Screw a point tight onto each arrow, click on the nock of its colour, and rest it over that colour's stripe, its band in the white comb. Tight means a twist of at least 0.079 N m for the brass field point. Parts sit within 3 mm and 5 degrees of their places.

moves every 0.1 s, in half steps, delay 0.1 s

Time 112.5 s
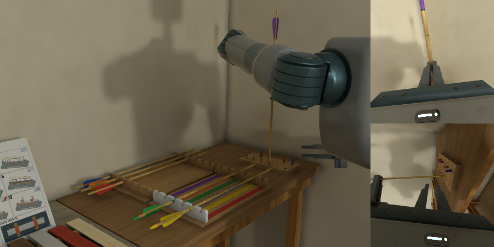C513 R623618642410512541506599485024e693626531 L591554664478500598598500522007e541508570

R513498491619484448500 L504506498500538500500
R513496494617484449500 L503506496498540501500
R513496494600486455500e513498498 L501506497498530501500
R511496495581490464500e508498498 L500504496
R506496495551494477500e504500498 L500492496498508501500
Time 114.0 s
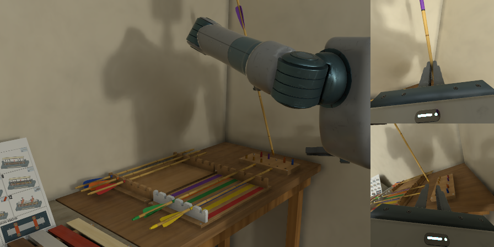C513 R627618641409512541541551575024e699625530 L566541649472507596590469529007e514499558

R485466474552484479500 L306560366462420414500e386544423
R476448461583476470500 L327586367452426412500e382550411
R470434452607470465500 L347604368444432409500
R465424444624464467500 L373620371435442409500
R463420438632460470500 L398632374427450407500
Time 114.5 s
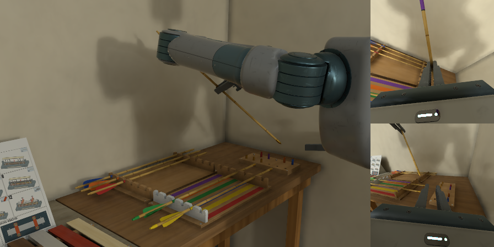C513 R624611635407511535536511593024e701624530 L527553624446556562533446578007e490508542

R464418435638456476500e503492541 L429640379422462407500
R464418435640452482500 L455642386422472407500
R465420435640450486500 L482628402430482417500
R465422435640450491500 L498606419440490429500
R468424435639452496500 L508572445457496450500
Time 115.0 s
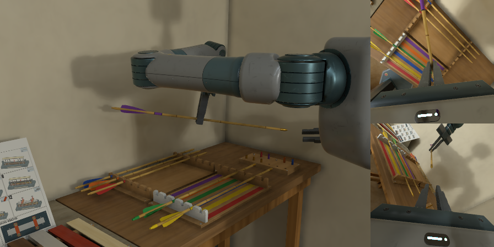C513 R616595623401505512504424565024e703622538 L512582600488599507486492599007e474523524

R471426436633454499500 L509544464473500469500
R475436445617462502500e477484563
R481448453597470503500 L505506491
R487466469567480505500
R493478481540488505500
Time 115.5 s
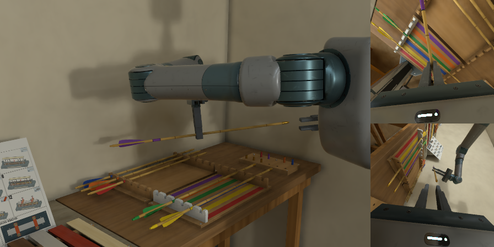C513 R609581612401509488494402480024e701619551 L513592593512598486485515598007e474531523

hold
hold
hold
R501498497500500500500 L501498497
L501498497499500498500
hold
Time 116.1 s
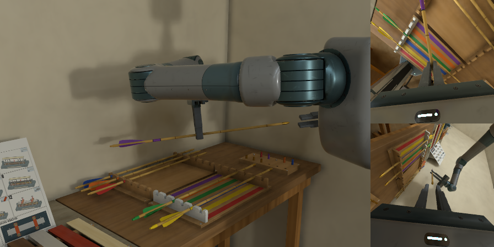C513 R608579609402509484497407463024e700618553 L513592593511598486485515598007e474531523

hold
hold
R489498496
R475500495
R448500490
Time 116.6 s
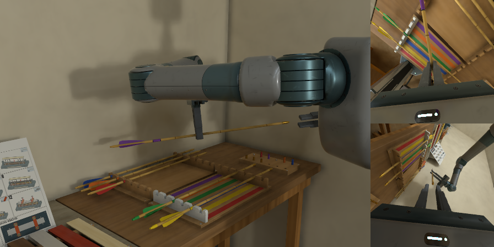C513 R608578609402510484497407463024e700618553 L513592593512598486486516598007e474531523

R430502485
R423502485
R430502485
R452502488
R474500493501500497476
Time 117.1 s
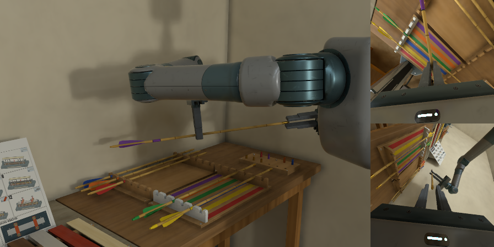C513 R594579607402510484497407463024e692620554 L513592593512598486486516598007e474531523

R491500495
hold
R501500497500500500500
R501498497493500499500
R499498498454504492500e492500502 L502498499503500501500
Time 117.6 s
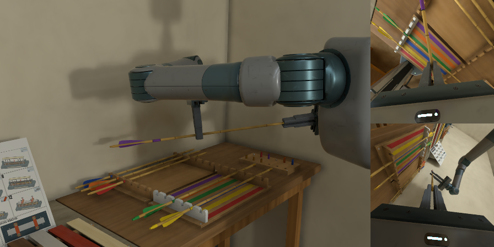C513 R592580607402510484496407463009e690620554 L513592593512598486486516598007e474531523

R499498498410510484500 L502498499505500502500
R499498498375514477500 L502498499513498503500
R501498497359514476500e503498505 L502498499517498503500
R501498497353514474500 L503498501522498505500
R501498497353516474500e500500504 L501498502527498505500e478500460
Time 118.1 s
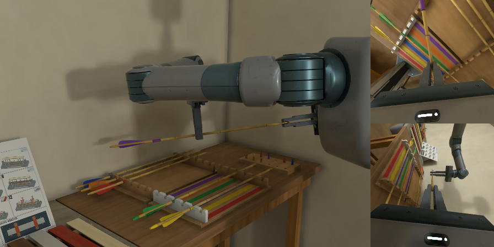C513 R592579607402510484485406532009e690620555 L513592593511599493484509598007e472531520

R501498497353516474500 L502498504532498506500
R501498497353516474500 L502498504536498505500
R501498497353514474500e503496505 L502498504537498506500
R499498498353514474500 L501496502536498505500
R500498500353516474500 L500496504536498505500
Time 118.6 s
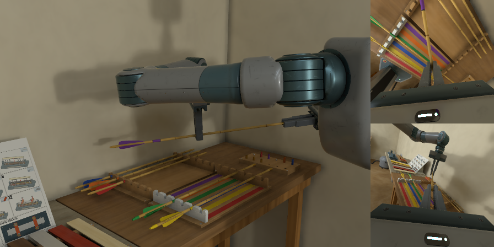C513 R592579607402510484482483597009e692620555 L512592594507599516482486597007e467532510

R500500500351516474500e505496506 L502496504536498505500
R502498499351516474500 L502496504538498504500
R501498497352514475500 L502494504538498504500
R501498497353514474500e504498504 L501496502538498504500
R501498497353516474500 L501494502537498506500
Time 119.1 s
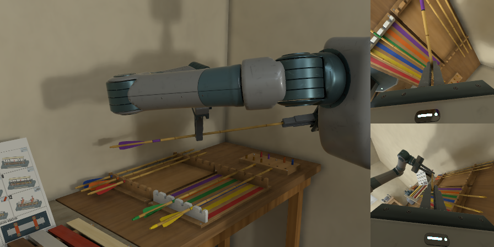C513 R592579607402510484498578563009e694619556 L512592595502591540481461590007e463535499

R502498499353516474500 L501496502536498505500
R502498499353516474500e507496505 L502494504537498506500
R502500499353516474500 L502494504537498506500
R502498499352516475500 L504494503537498506500
R501498497352516475500e509496505 L503494501534500505500
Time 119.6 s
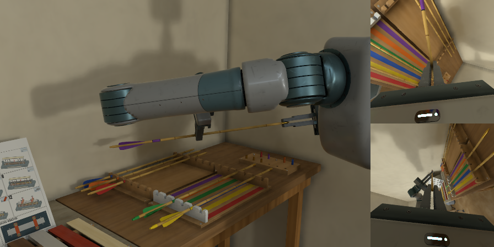C513 R592580607402511484516592465009e695618556 L512591596497578562481438576007e461540488

R501498497352516475500 L503494501531500505500
R501500497353516474500e507496505 L503494501527500505500
R502500499353516474500 L504496500520500504500
R502498499356514475500 L504496500514500502500
R502498499390512481500
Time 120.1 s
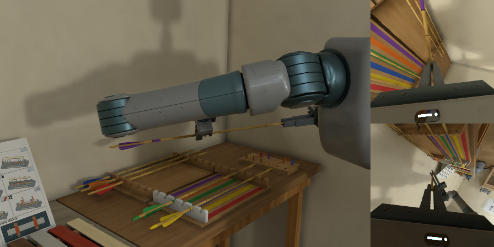C513 R592580607402510484517512402009e698617557 L512591597494565576482424563007e461546481

R502498499435506490500 L504496498504502500500
hold
hold
hold
R501498497500500500500
hold
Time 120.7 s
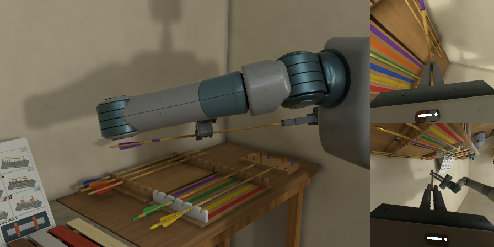C513 R592580607402510484513473405009e700616558 L512591597493563578482423561007e461547480

hold
R502498499500500500511
Re491502500
hold
hold
R501498497517498503500
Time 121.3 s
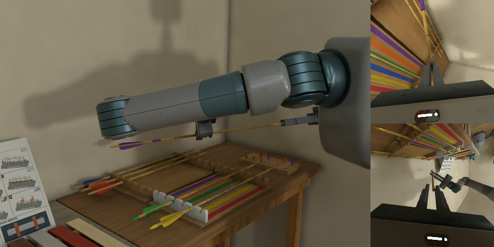C513 R591579607402510484513473405020e699617558 L512590597494563578482423561007e461547479

R501498497559494511500 L502498499496500500500
R501498497603490518500 L502498499493500499500
R504498498632486524500e485506496 L503498496486500498500
R504498498644484525500 L503500496480502496500
R502498499647484526500 L502502495471502496500
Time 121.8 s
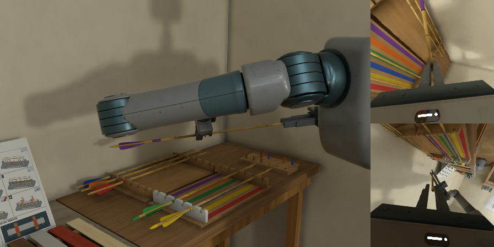C513 R591580607402510484518518403020e698617557 L512591597495565576482425564007e461546481

R502498499647484527500e483506497 L502502495466504495500
R502500499647484527500 L504502496462504495500
R502500499647484527500 L504500494459504494500e503458556
R502498499648486525500 L504500494459504494500
R502498499648486525500e486504498 L504500494459504494500
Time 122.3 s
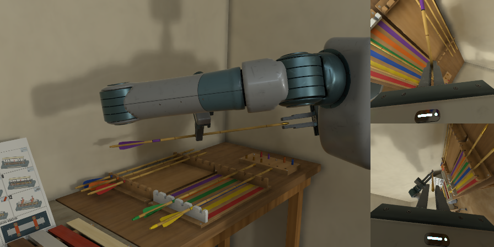C513 R591580607402510483513597480020e695618556 L512592596499583556481445581007e461539489

R504498498648486525500 L505500491459504494500
R503498496647484526500 L505500491459504494500
R503498496647484527500e486502498 L505498491459504494500
R501498497647484527500 L504498494459502494500
R502498499647484527500 L504498494459502494500
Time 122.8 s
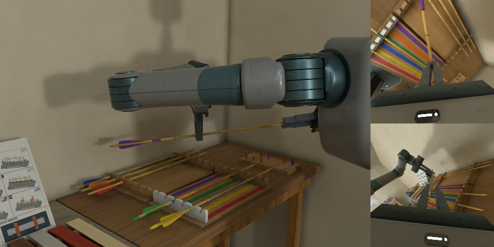C513 R592580607402510484494566575020e694619556 L512592595505595530482471594007e464533501

R502498499647484526500e487502500 L503498492459504494500
R502498499648486525500 L503498492459504494500
R501498497648486525500 L503498492461504493500
R501498497649486526500e491502500 L503498492461504493500
R504498498647484526500 L503498492461504493500
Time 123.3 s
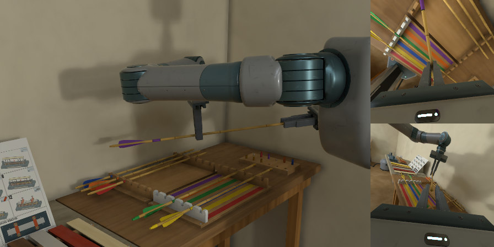C513 R591580607402511484481467593020e691619555 L512592593510600501484501599007e469530515

R502498499647484527500e487502500 L503496492462504495500
R502498499647484526500 L504494494467502496500
R501498497647484527500 L504496494474502497500
R501498497647486526500e490502498 L502496495481502498500
R501498497638486526500 L502498495487502497500
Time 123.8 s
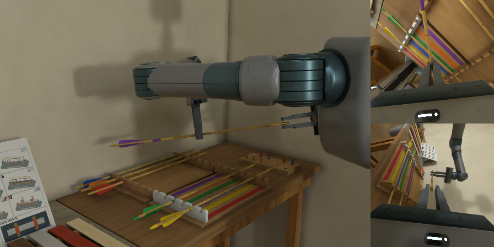C513 R592580607402510483487402516020e690620555 L513592593513596477487525596007e476529526

R501498497597490516500
R501498497554494509480 L501498497
hold
hold
hold
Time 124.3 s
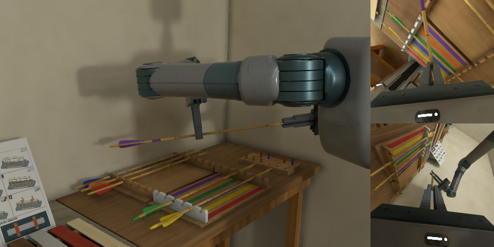C513 R592580607402511484496407463009e689620555 L513592592514595473488529595007e478530529

R501498497488502499500
R501498497449506492500 L502498499503500501500
R501498497405510484500e497500504 L502498499507498501500
R501498497371512479500 L502498499513498503500
R501498497358514474500e498500505 L500498500520498504500
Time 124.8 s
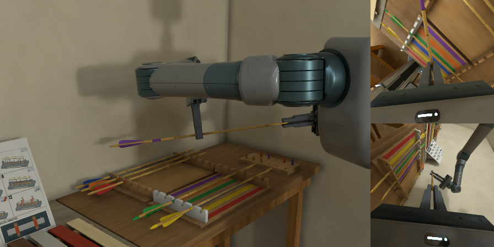C513 R592580607402510484491401493009e690620554 L513592592514596475487527595007e478529529

R501498497353516474500 L501500502527496505500
R501498497353516474500 L501500502532496506500
R501498497353516474500e503496505 L499500503537496506500
R501498497353514474500 L500498504539496507500
R502498499353516474500 L500498504541496506500
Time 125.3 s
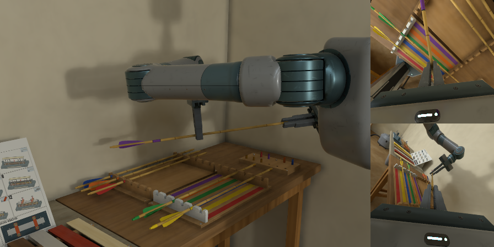C513 R592580607402510484481446582009e691620555 L513592593510599495484507599007e472530520

R502498499353516474500e503496505 L500498504541496506500e472504438
R502498499353516473500 L502498504541496506500
R502498499352514475500 L500496504541496506500
R502498499352516475500e505498506 L502496504541496506500
R502498499352516475500 L500494504541498506500
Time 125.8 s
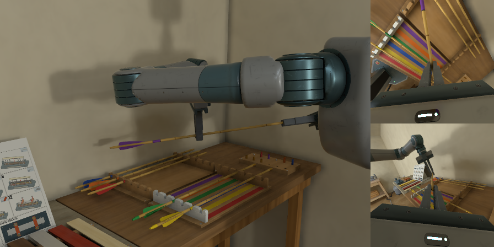C513 R591580607402510484490547588009e692619555 L512592594505597524481477596007e466531507

R501498497353516474500e504498504 L502496504541498506500
R501498497353514474500 L501494502541498506500
R502498499353514474500e504496504 L501494502541498506500
R502500499352516475500 L502494504541498506500
R504498498352516475500 L502494504541498506500
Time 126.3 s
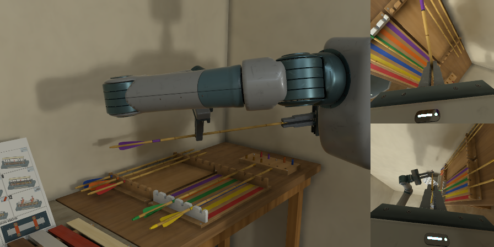C513 R591579607402510484510599504009e694619556 L512592596499586551480450584007e462536494

R504500498352516475500e509496505 L502494504541498506500
R502498499353514474500 L501492502538498505500
R502498499353514474500e505496506 L503492501534500505500
R502498499353514474500 L503494501529500505500
R504498498353516474500 L503496501521500503500
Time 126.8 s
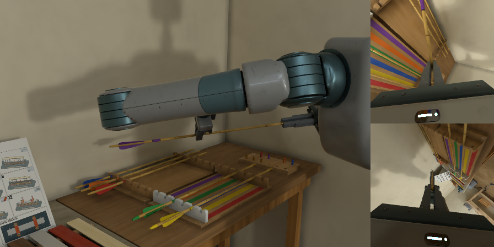C513 R591579607402510484519550416009e696618557 L512591596494569572481429568007e461542484

R504500498358516474500e510496506 L504498500514500502500
R502498499393512482500 L504496498509502500500
R502498499
R502498499476502496500
hold
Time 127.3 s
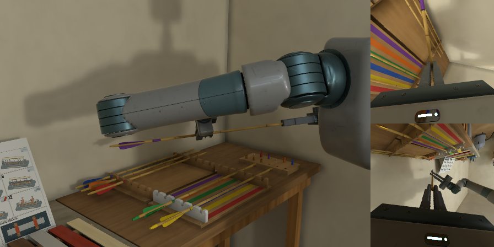C513 R591580607402510484513476404009e698617558 L512590597493563577482423561007e461546480

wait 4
L504498500
R504498498
hold
L504498500
hold
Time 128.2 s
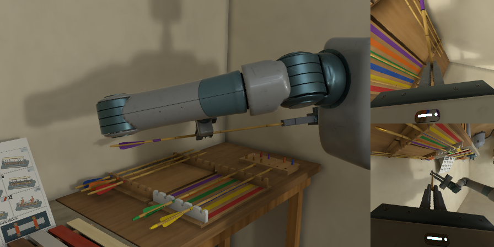C513 R592580607402510484513473405009e699617558 L512591597494563578482423561007e461546480

hold
R501498497500500500511
hold
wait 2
R502498499522498505500
R502498499564492513500 L501498497496500500500
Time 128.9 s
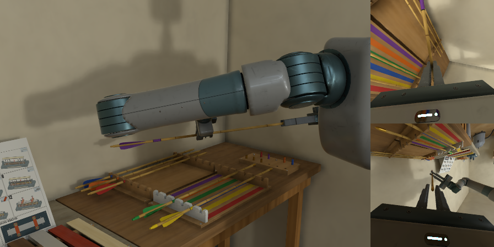C513 R591580607402510484513473405020e699617558 L512591597494563578482423561007e461546480

R502498499607488518500 L503500496493500499500
R502498499634486523500e485504496 L503500496486500498500
R502498499644486525500 L503500496479502497500
R504498498647484526500 L503500496471502496500
R504500498647484526500e485504496 L503502496466504495500
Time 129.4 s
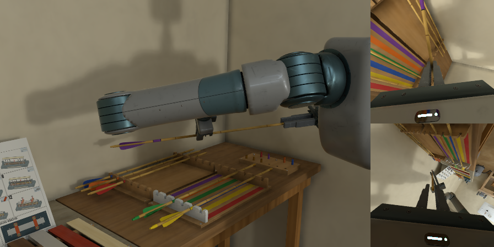C513 R591579607402510484519540410020e697618557 L512591597495568574482427566007e461544483

R504500498647484526500 L504502496461504493500
R502498499647484527500 L504500494459504494500
R501498497647484527500e484504499 L503500492459504494500
R501498497649484526500 L505500491459504494500
R501498497648484525500 L504500494459504494500
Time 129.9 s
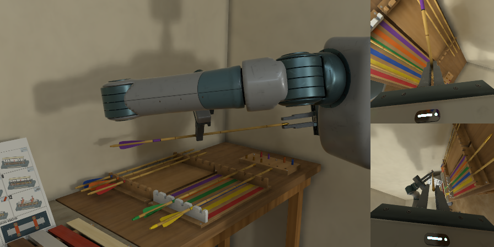C513 R591580607402510484511599492020e695618556 L512592596500585553482448583007e462537492

R502498499648486525500e487502500 L504498494459504494500
R502498499647484526500 L505498493459504494500
R504498498647484527500 L505498491459502494500
R503498496647484527500e488504499 L503498492459502494500
R503498496647484527500 L503498492459502494500e527478567
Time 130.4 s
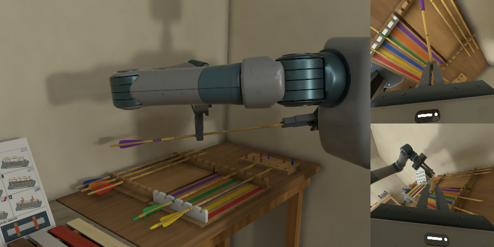C513 R591580607402510483492556582020e693619556 L513592595505596527482475595007e465532505

R501498497647486526500 L503498492461504493500
R502498499647486526500 L503496492461504493500
R502498499647486526500e488502499 L503498492461504493500
R502498499649484526500 L503496492461504493500
R502498499649484526500 L503496492462504495500
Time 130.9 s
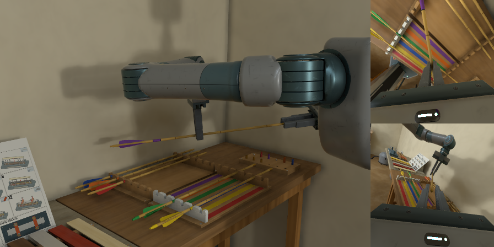C513 R591579607402510484481466592020e691620555 L513592594510600501484501599007e471529518

R502498499649484526500e489502501 L504496494467504496500
R501498497647484526500 L504496494474502497500
R501498497647486526500 L504498494481502498500
R501498497632486524500
R501498497591490517500e492502497 L501498497495500498500
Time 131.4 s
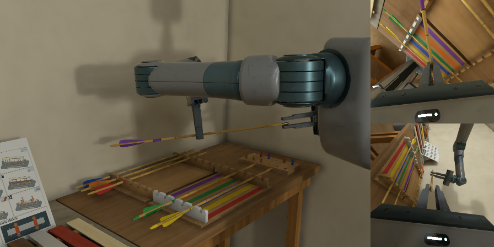C513 R592580607402511484489401503020e690620555 L513592593513596475487526596007e477528528

R501498497549494509480
R501498497
hold
hold
R501498497486502498500
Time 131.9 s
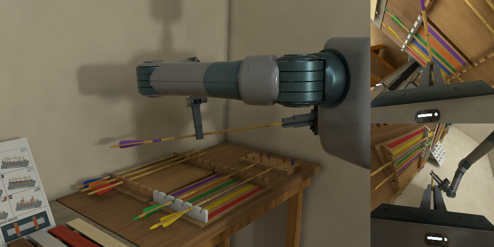C513 R591580607402511484496407463009e689620554 L513592593514595473487529595007e478528529

R501498497444506490500 L502498499503498501500
R501498497400510483500 L502498499507498501500
R501498497370514477500e502498504 L502498499513498503500
R501498497359516476500 L502498499520496504500
R501498497353516474500 L500498500527496505500
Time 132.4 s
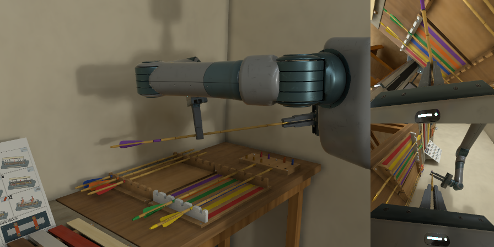C513 R592580607402510484489401506008e690620555 L513592593514596476487526596007e477528528

R501498497353516474500e501498506 L499498503534496505500
R501498497353514474500 L499500503537496506500
R501498497353514474500 L500500504539496507500
R502498499353514474500e503496505 L500498504541496506500
R502498499353516473500 L500496504541496506500
